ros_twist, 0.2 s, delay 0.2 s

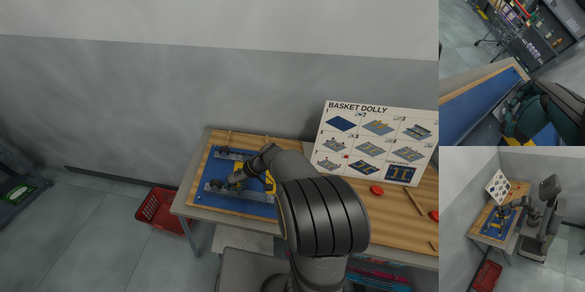R 357 182 920, -2 -2 -100, -15 99 -1, 5, tips 14 26 91, 15 49 92, 5 38 53. Base. Head 11 45. Camera 18 175 1494, 69 14 -71, 19 -98 0

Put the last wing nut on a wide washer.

twist: {linear: {x: 0.000, y: 0.000, z: 0.000}, angular: {x: 0.00, y: 0.00, z: 0.00}}
gripper: {position: 0.008}
thumb: {thumb_x: -0.004, thumb_y: -0.010, thumb_z: 0.000}
index: {index_x: 0.001, index_y: 0.015, index_z: 0.000}
middle: {middle_x: 0.000, middle_y: 0.000, middle_z: 0.000}
cmd_vel: {linear: {x: 0.000, y: 0.000}, angular: {z: 0.00}}
head: {pan: 0.00, tilt: 0.00}
